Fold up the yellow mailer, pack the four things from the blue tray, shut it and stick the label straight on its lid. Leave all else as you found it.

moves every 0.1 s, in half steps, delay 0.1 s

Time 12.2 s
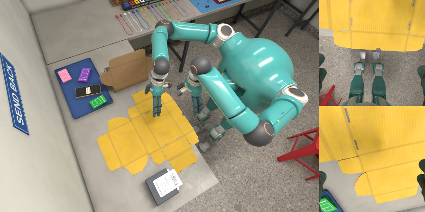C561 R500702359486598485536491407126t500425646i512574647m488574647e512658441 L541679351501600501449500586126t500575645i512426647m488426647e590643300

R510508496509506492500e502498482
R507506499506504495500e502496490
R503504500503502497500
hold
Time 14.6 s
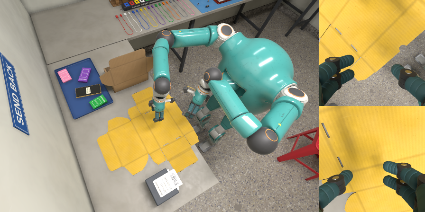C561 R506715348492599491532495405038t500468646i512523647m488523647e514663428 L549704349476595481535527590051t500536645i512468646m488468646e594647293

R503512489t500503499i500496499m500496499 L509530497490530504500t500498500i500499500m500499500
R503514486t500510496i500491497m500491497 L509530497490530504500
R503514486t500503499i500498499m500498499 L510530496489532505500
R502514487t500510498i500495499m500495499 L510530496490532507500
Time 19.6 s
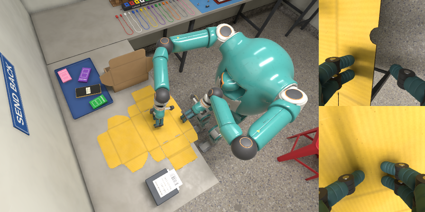C561 R506736350491599489532493406022t500482643i512521646m488521647e513675431 L552740356456588483574547548049t500534645i512468646m488468646e590671295

R489542535t500479505
R488542534t500479506
R489544532t500478506
R489544532
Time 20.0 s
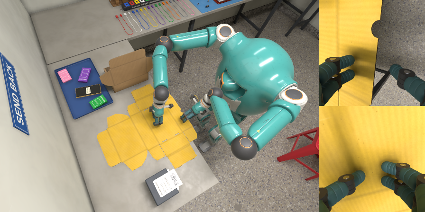C561 R505736353492599489532492406022t500482643i512521646m488521647e513675434 L552740356456588483574547548049t500534645i512468646m488468646e590671295

R489544535t500477506
R488544536t500476506
R489544532t500475506
Ri500495500
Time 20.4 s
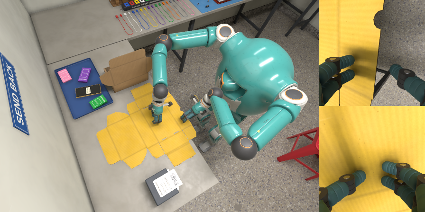C561 R504736356491599489532492406021t500483643i512522646m488521647e512675437 L552740356456588483574547548049t500534645i512468646m488468646e590671295

Rt500474506i500494500
Rt500473506
Ri500494501
R495544515t500472506
R498544507
R498546504i500495500
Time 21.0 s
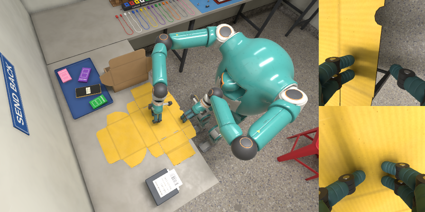C561 R504736355491599489532492406022t500481644i512520647m488521647e512675436 L552740356456588483574547548049t500534645i512468646m488468646e590671295

R498546507t500474505i500497500
Ri500499500
R495546513t500477505i500501500
hold
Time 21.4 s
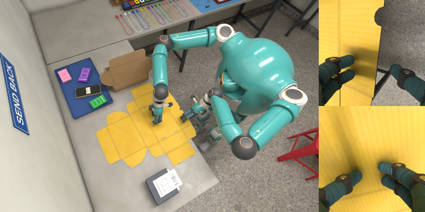C561 R505736354491599491532494405024t500478644i512516646m488521647e513675434 L552740356456588483574547548049t500534645i512468646m488468646e590671295

Rt500478505i500503501
Rt500479505i500504501
L486502494
Rt500480506i500505501 L471502484
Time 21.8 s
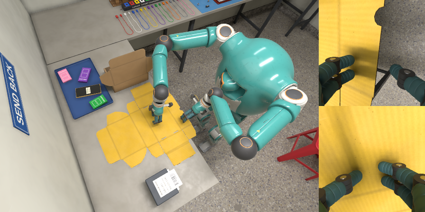C561 R505736354490599491532495405024t500478644i512517646m488521647e513675434 L552740356456588483574547548049t500534645i512468646m488468646e590671294

Ri500506501 L467496479
Rt500480506i500506501 L474484484
Ri500505501 L482472490
Rt500480505i500504501 L486460491
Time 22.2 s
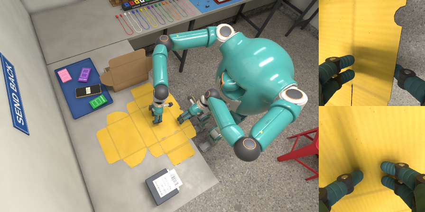C561 R505736355490599492532495405024t500479645i512521646m488521647e513675434 L547737352456588483575547548052t500537646i512468646m488468646e592668292

R495544510 L483456488506500500500t500496499i500501500m500501500
Rt500480505 L479456481513502499500t500488498i500507499m500507499
L477464472520502498500t500480496i500512498m500512498
L474474464527502497500t500472493i500517496m500517496
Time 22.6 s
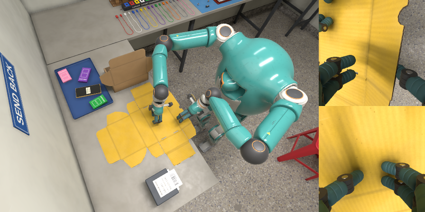C561 R505736355490599491532495405024t500480645i512521647m488521647e513675434 L545728350456589491575542551043t500533645i512473645m488473645e597663287

Rt500481505 L469480458528504498500t500480495i500510498m500510498
L462478456524504499500t500483494i500508498m500508498
L458484455514500503500t500493498i500501500m500501500e539492472
L455494455504498507500t500491496i500502499m500502499
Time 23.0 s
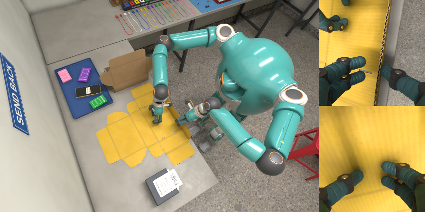C561 R505736355490599491532495405024t500480645i512522647m488521647e513675434 L538724342456589507576533556016t500518641i512485643m488485643e608663279

Rt500482505 L455508458497496511500i500502499m500502499
Ri500502501 L457518460494496514500t500486496i500509498m500509498
L468520472495496510500t500492499i500505500m500505500
L482514484t500498501i500502501m500502501
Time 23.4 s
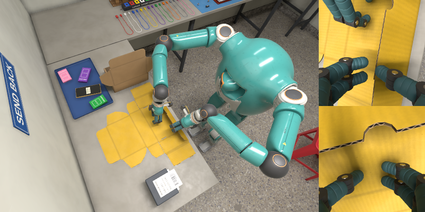C561 R505736355490599491532495405024t500480645i512522647m488521647e512675434 L531726335449586504572540557002t500509639i512490642m488490642e610665278

L501496501502498496500t500504502i500497502m500497502
L522472518507496487500t500512504i500489503m500489503
Rt500483504 L528458521512490483500t500521505i500481503m500481503
L514456506516480485500t500521504i500480503m500480503
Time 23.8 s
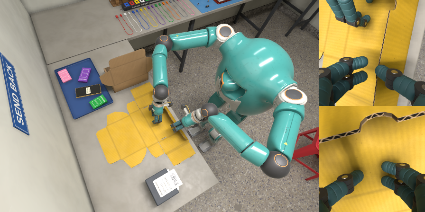C561 R505736355490599491532495405024t500480645i512522647m488521647e512675434 L535720337454589506572533561022t500520643i512481645m488481645e610661278

L499464490517472486500t500517503
Ri500502501 L488476478516468488500t500511501
L482486473515468486500t500503500
Rt500484505 L477492467515468486500t500499500
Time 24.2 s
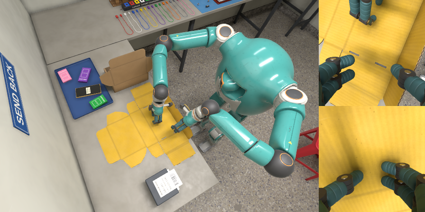C561 R505736355491599491532494405025t500479644i512521646m488521647e512675434 L535714333461592507558518579053t500537646i512467647m488467647e610658278

L473498465516468488500t500497500
Ri500501501 L471502464516468488500
L470504462516468488500e496498504
Rt500484505 L469502461516468488500
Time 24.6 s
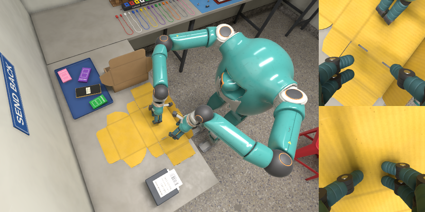C561 R505736355491599491532494405024t500479644i512521646m488521647e513675434 L530713326468594510538504592050t500534646i512467647m488467647e610659278

L469502461516470488500
L470506459515470486500
L469504461515468486500
L469504461516468488500
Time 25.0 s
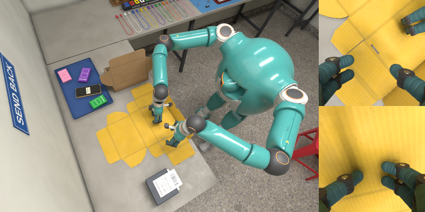C561 R505736355491599491532494405024t500479644i512521646m488521647e513675434 L524713318474596514515490598050t500534646i512467647m488467647e607660280

Rt500485505 L470508462516468488500
L471512467514468489500
L473518468516468488500
L474522472516470488500
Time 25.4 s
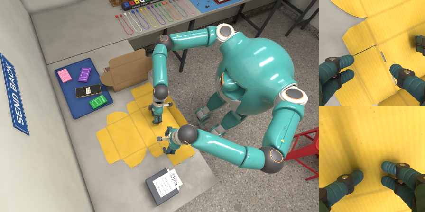C561 R505736355491599491532494405024t500480644i512521646m488521647e513675434 L519715310478596520490477597050t500534646i512467647m488467647e604662282

L474528475515468486500
L475534482513468488500
Ri500500502 L476542487514470489500
L479546487514472489500
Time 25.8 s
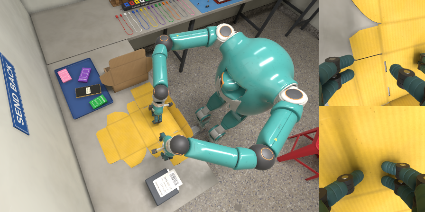C561 R505736355491599491532494405024t500480644i512521647m488521647e513675434 L515722306481595526466469589050t500534646i512467647m488467647e599667285

L482552490510476490500
Ri500501501 L486556494507484493500
L492548497504492496500
Rt500486505 L493526498
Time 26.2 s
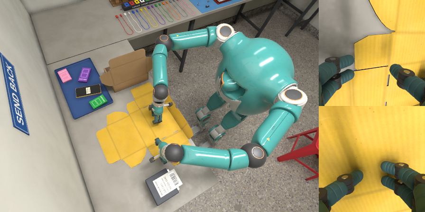C561 R505736355491599491532494405024t500479645i512521647m488521647e513675434 L513732305483594530453466581050t500534646i512467647m488467647e596673288

hold
L496502498
hold
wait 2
L493506498
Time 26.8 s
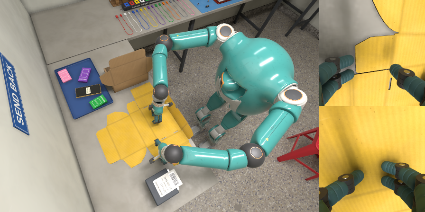C561 R505736355491599491532494405024t500480645i512521647m488521647e513675434 L513733305483594530453466581050t500534646i512467647m488467647e596673288

L492506497
Rt500485504i500501500
Ri500501500
Ri500500499
R497544508i500499500
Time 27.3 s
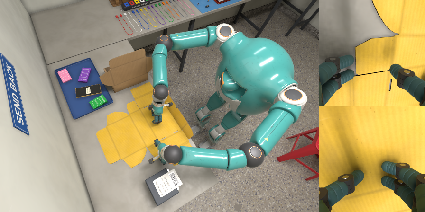C561 R505736355491599491532495405024t500480644i512522646m488521647e513675434 L512733305483594530453466581050t500534646i512467647m488467647e596673288

L494506500
L494510503
L493514504
L494516503
L494516500
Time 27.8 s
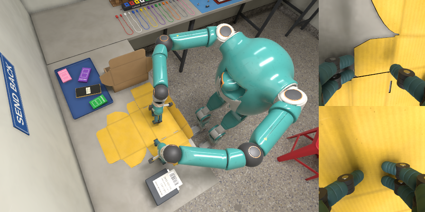C561 R505736355491599491532495405024t500480644i512522646m488521647e513675434 L512735306483594530453466581050t500534646i512467647m488467647e595674289

Rt500484505 L496514498500498500500
L496502498500500500500
hold
hold
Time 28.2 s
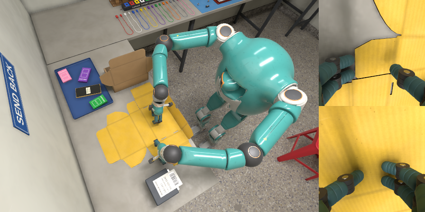C561 R505736355491599491532495405024t500480644i512522646m488521647e513675434 L512735305483594529453466582050t500534646i512467647m488467647e595674289

Ri500499501
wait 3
Ri500499500 L496504501
L494504503501498499500
L493504504
L493504504
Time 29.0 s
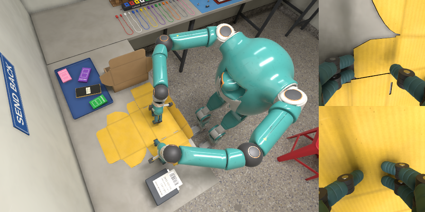C561 R505736355491599491532495405024t500480645i512521647m488521647e513675434 L512735306483594530453465581050t500534646i512467647m488467647e595675289

L493504504
L494504503
Rt500485504 L493504504
hold
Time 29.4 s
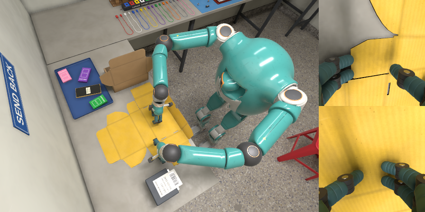C561 R505736355491599491532495405024t500479645i512521647m488521647e513675434 L511735307483594530452466581051t500534646i512466647m488466647e595674290

L494502503i500501500m500501500
L494500503500500500500m500502500
L494498503i500502500
L494496500
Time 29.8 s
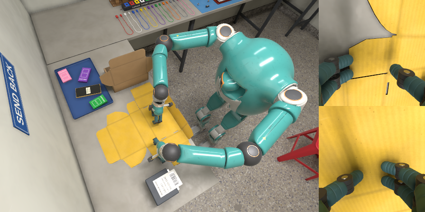C561 R505736355491599491532495405024t500479644i512521646m488521647e513675434 L511735307483594529452466581052t500534646i512466647m488465647e595674290

Lm500503500
Rt500486505 L494500500i500503500
Li500503499
L496504501m500504499
